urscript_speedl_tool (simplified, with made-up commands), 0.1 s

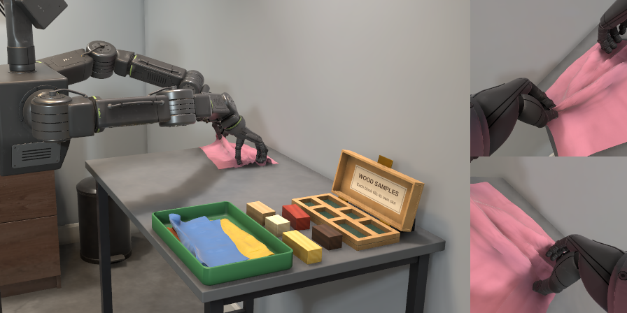R 52 599 1959, 1 100 0, 91 -1 42, 50, tips 13 7 105, 17 70 105, 3 70 105, -11 70 102, -23 72 92. L -33 566 2115, 2 100 1, -92 2 -38, 0, tips 15 -32 104, 18 -43 106, 4 -44 103, -11 -38 102, -23 -40 92. Base. Camera 1412, 0 29 96, 100 -2 0

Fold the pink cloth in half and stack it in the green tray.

right: speedl(in_tool([0.000, 0.000, 0.000, 0.00, 0.00, 0.00]), a=5)
right: rq_move(114)
right: set_thumb([0.000, 0.000, 0.000])
right: set_index([0.000, -0.017, 0.000])
right: set_middle([0.000, -0.021, 0.001])
right: set_ring([0.000, -0.025, 0.000])
right: set_little([0.001, -0.013, 0.002])
left: speedl(in_tool([0.000, 0.000, 0.000, 0.00, 0.00, 0.00]), a=5)
left: rq_move(254)
left: set_thumb([0.000, 0.000, 0.000])
left: set_index([0.000, 0.000, 0.000])
left: set_middle([0.000, 0.000, 0.000])
left: set_ring([0.000, 0.000, 0.000])
left: set_little([0.000, 0.000, 0.000])
set_base([0.000, 0.000, 0.00])
